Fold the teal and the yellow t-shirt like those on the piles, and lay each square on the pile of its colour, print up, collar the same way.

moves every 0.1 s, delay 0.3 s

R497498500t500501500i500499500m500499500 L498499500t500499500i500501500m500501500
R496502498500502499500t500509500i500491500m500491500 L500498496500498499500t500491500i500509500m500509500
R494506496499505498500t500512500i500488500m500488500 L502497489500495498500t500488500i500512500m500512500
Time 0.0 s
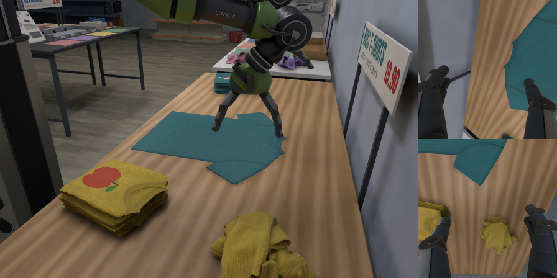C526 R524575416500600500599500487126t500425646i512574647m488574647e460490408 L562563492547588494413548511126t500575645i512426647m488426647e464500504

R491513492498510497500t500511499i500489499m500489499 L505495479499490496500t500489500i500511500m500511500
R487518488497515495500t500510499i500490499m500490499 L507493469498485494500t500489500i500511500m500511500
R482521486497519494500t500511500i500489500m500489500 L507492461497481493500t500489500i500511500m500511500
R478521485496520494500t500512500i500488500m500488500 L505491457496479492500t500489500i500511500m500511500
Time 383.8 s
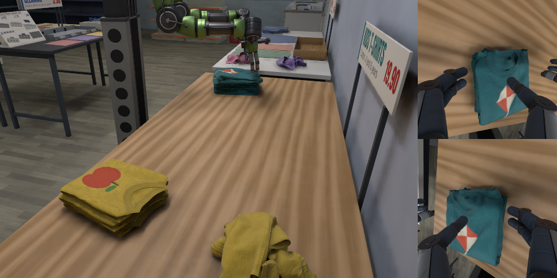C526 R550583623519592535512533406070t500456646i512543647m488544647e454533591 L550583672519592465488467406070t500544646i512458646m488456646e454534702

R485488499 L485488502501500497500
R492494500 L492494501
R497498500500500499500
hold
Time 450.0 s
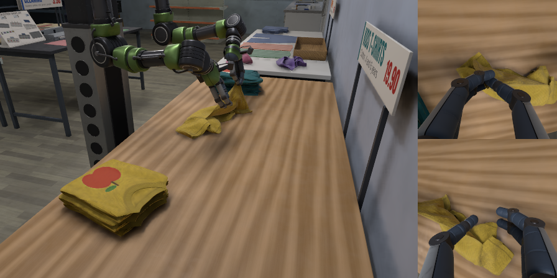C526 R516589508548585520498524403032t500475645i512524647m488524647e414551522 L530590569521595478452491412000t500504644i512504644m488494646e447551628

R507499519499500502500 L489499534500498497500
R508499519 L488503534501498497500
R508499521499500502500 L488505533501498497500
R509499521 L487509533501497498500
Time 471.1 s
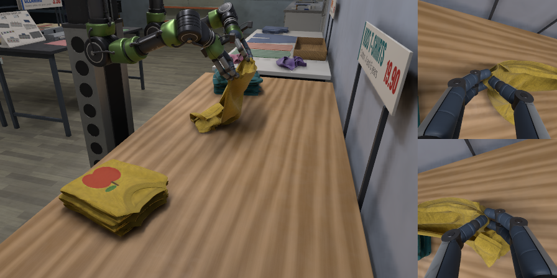C526 R522565514560580507478524405000t500492645i512503647m488504646e408551525 L540564573549576457463473411000t500508645i512497647m488495647e438551630

R505454500500500490500 L506454502496499494500
R506454500501500490500 L506454502496499494500
R506453500501500490500 L506455502497499494500
R507453500500500490500 L506455502497500494500
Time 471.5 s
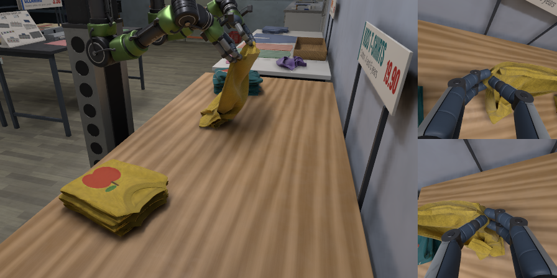C526 R524550514568573507481526405000t500492645i512503647m488504646e411551524 L542549573555570454462472412000t500508645i512497647m488495647e441551630

R507453500500499491500 L506456502496500495500
R508453500500499491500 L506456502496499495500
R507459500500500492500 L506462502496499495500
R505467500500500494500 L505469501497499495500
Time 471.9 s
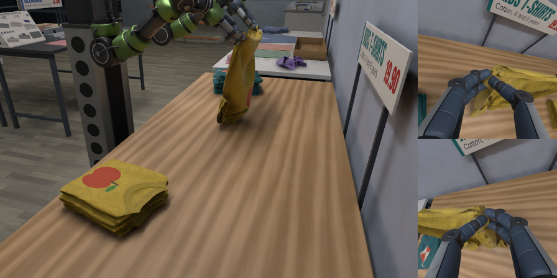C526 R526535514575565507484529406000t500492645i512503647m488504646e416551522 L544534574559564452461471413000t500508645i512497647m488495647e448551629

R502478501500500496500 L502479501
hold
hold
hold
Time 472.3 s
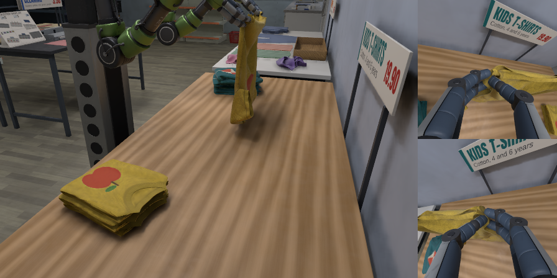C526 R529523514580560508487530405000t500492645i512503647m488504646e422551519 L547523574563560450460470413000t500508645i512497647m488495647e453551628

hold
hold
hold
hold
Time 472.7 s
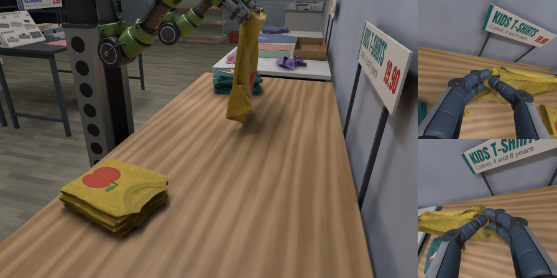C526 R529522514580559508487530405000t500492645i512503647m488504646e422551519 L546522574563559450460470413000t500508645i512497647m488495647e454551628

hold
hold
hold
hold
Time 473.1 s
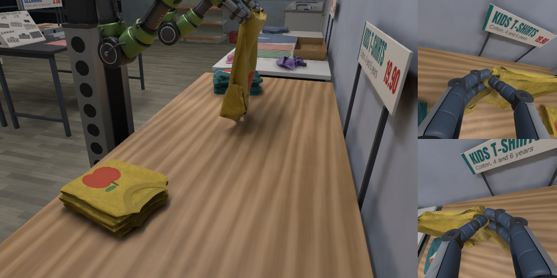C526 R529522514580559508487530405000t500492645i512503647m488504646e422551519 L547522574563559450460470413000t500508645i512497647m488495647e454551628

hold
hold
hold
hold
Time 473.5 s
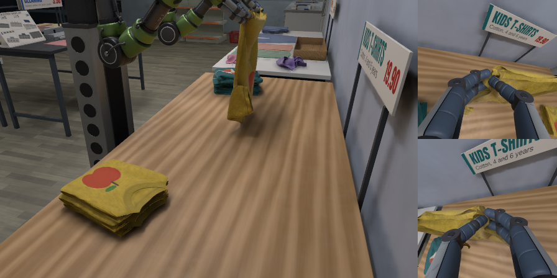C526 R529522514580559508487530405000t500492645i512503647m488504646e422551519 L547522574563559450460470413000t500508645i512497647m488495647e454551628

hold
hold
hold
hold
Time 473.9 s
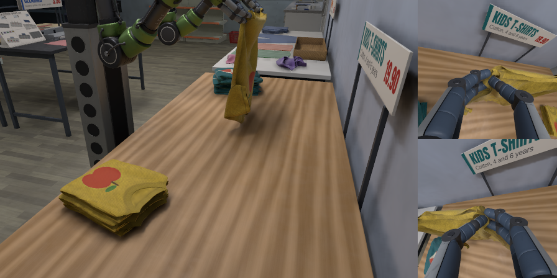C526 R529522514580559508487530405000t500492645i512503647m488504646e422551519 L547522574563559450460470413000t500508645i512497647m488495647e454551628

hold
hold
hold
hold
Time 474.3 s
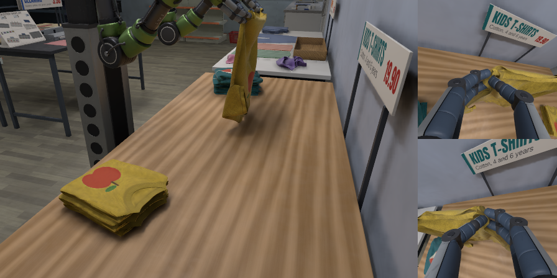C526 R529522514580559508487530405000t500492645i512503647m488504646e422551519 L547522574563559450460470413000t500508645i512497647m488495647e454551628

hold
hold
hold
hold
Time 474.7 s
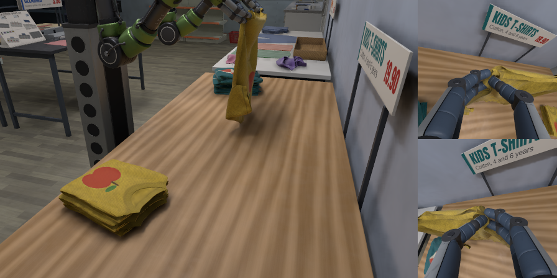C526 R529522514580559508487530405000t500492645i512503647m488504646e422551519 L547522574563559450460470413000t500508645i512497647m488495647e454551628

hold
hold
hold
hold
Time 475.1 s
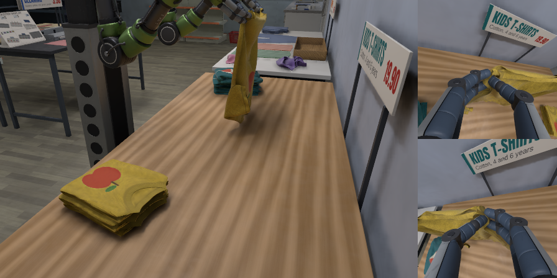C526 R529522514580559508487530405000t500492645i512503647m488504646e422551519 L547522574563559450460470413000t500508645i512497647m488495647e454551628

hold
hold
hold
hold
